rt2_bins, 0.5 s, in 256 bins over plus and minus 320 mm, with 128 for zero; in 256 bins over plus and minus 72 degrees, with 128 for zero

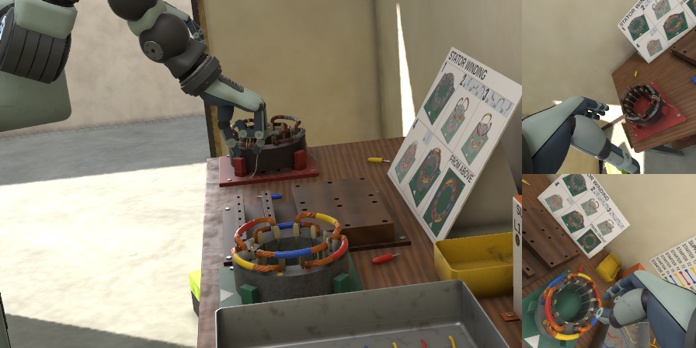R 326 -422 244, 0 2 -100, 95 -32 0, 8, tips 12 25 105, 13 54 105, 5 37 62, -8 34 55. L 424 234 298, 1 0 -100, -100 0 -1, 81, tips 13 10 103, 18 -89 104, 3 -89 105, -11 -90 102. Base. Camera -48 -1507 574, 32 89 -31, 92 -37 -10

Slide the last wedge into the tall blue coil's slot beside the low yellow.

1 128 128 128 128 128 128 228 128 128 128 128 128 128 128 128 128 128 128 128 128 128 128 128 128 128 0 128 128 128 128 128 128 128 128 128 128 128 128 128 128 128
